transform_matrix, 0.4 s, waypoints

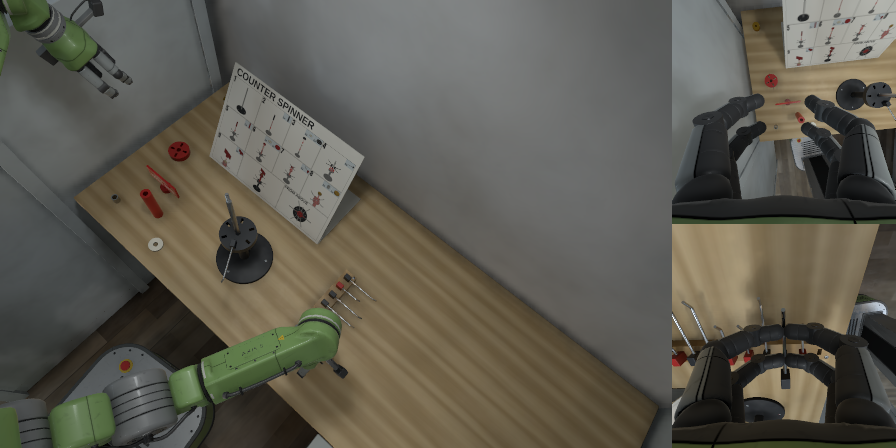R 451 -431 886, 1 5 -100, -99 13 0, 0, tips 18 -7 130, 18 8 131, -18 8 131, -18 -7 131. L 624 177 1236, 33 -8 -94, -26 -97 0, 44, tips 18 30 147, 18 -30 146, -18 -30 146, -18 30 146. Base. Camera 299 -499 1938, 40 17 -90, 54 -84 8
right matrix: -0.132 -0.991 0.008 0.451 -0.990 0.132 0.047 -0.431 -0.048 -0.002 -0.999 0.886; gripper: 0.000; thumb: 0.018 -0.007 0.130; index: 0.018 0.008 0.131; middle: -0.018 0.008 0.131; ring: -0.018 -0.007 0.131
left matrix: 0.909 -0.258 0.328 0.624 -0.244 -0.966 -0.084 0.177 0.338 -0.003 -0.941 1.236; gripper: 0.044; thumb: 0.018 0.030 0.147; index: 0.018 -0.030 0.146; middle: -0.018 -0.030 0.146; ring: -0.018 0.030 0.146
base: 0.000 0.000 0.000

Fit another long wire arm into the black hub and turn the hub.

right matrix: -0.139 -0.989 0.049 0.473 -0.988 0.142 0.060 -0.383 -0.067 -0.040 -0.997 0.926; gripper: 0.001; thumb: 0.018 -0.001 0.126; index: 0.018 -0.005 0.122; middle: -0.018 -0.004 0.123; ring: -0.018 0.006 0.122
left thumb: 0.018 0.030 0.146; middle: -0.018 -0.030 0.147; ring: -0.018 0.030 0.147
